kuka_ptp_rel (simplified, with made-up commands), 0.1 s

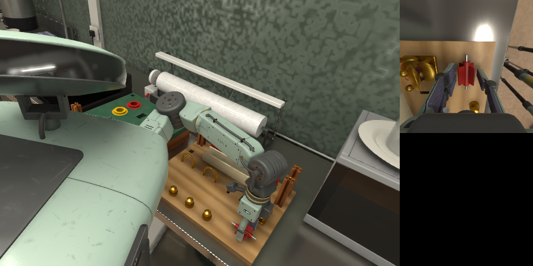R joints 14 108 76 118 -113 -93 -16, 321 -392 50, 0 0 -100, -88 47 0, 46. Torso joints 617. Base. Camera -147 -266 704, 80 7 -59, 16 -98 11

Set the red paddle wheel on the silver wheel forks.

PTP_REL {A1 0.01, A2 -0.12, A3 0.17, A4 0.10, A5 0.19, A6 0.11, A7 -0.04}
GRIP(43.0)
